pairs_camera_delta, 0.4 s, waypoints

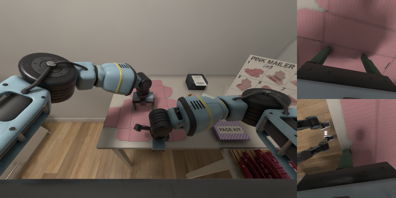R 39 218 483, 0 68 74, -1 -74 68, 0. L -29 55 627, 0 66 75, 100 0 0, 96. Base. Head 0 48. Camera 517, 0 -67 -74

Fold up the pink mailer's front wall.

R: position x=+1 y=-6 z=+8 rotation rx=+0.1 ry=+0.0 rz=+0.1 | L: position x=+0 y=+12 z=+12 rotation rx=-0.2 ry=+0.9 rz=-0.7 | base forward=+0 left=+0 turn_left=+0.0
